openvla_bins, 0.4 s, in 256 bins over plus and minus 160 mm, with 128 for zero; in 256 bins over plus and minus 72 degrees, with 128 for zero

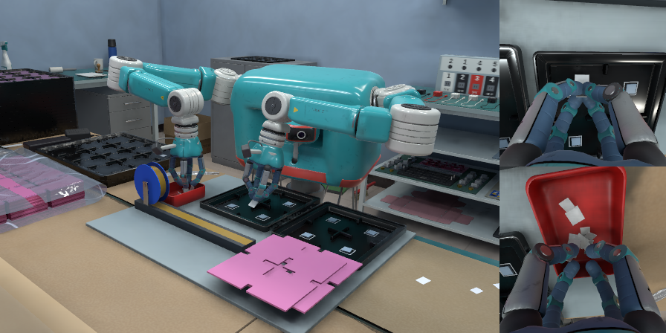R -167 41 1206, -3 95 31, 7 -31 95, 17, tips 0 -16 123, 14 0 123, 0 14 122, -15 0 122. L 16 68 1069, -26 95 18, -96 -23 -18, 0, tips 0 6 123, 7 0 122, 0 -7 122, -7 0 122. Base. Camera 1219, 2 -95 -31

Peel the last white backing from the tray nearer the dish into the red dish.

105 109 134 128 128 128 43 128 128 128 129 128 128 128 128 128 128 128 128 53 107 178 131 126 138 0 128 128 128 128 128 128 128 128 128 128 128 128 128 128 128
